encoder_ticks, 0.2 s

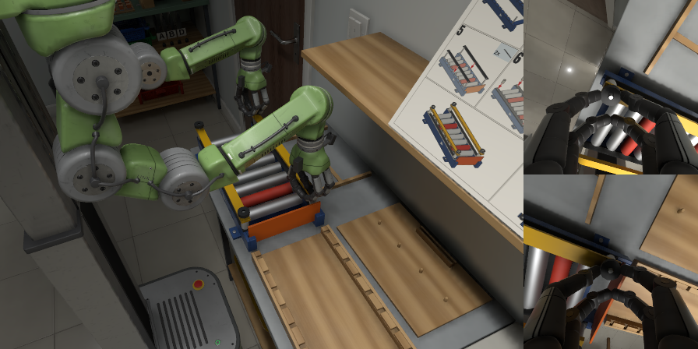R joints -5 -21 61 69 124 140 -164, 458 -173 108, 1 -3 -100, 41 -91 3, 24, tips 18 -20 146, 18 20 146, -18 7 141, -18 -6 141. L joints 5 -25 84 41 48 -130 156, 461 227 110, -7 -3 -100, 41 -91 0, 23, tips 19 19 146, 18 -20 146, -18 -6 141, -18 7 141. Torso joints 789. Base. Camera 118 -758 799, 25 69 -68, 92 -39 -5
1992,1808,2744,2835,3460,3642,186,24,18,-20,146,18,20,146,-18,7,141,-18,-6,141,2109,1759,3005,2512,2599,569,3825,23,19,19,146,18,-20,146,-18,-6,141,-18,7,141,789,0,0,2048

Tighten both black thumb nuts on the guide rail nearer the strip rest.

1992,1804,2752,2830,3463,3638,190,8,18,0,138,18,-8,134,-18,-6,134,-18,7,134,2109,1758,3006,2513,2599,569,3825,8,19,-1,138,18,9,133,-18,6,134,-18,-6,134,790,0,0,2048
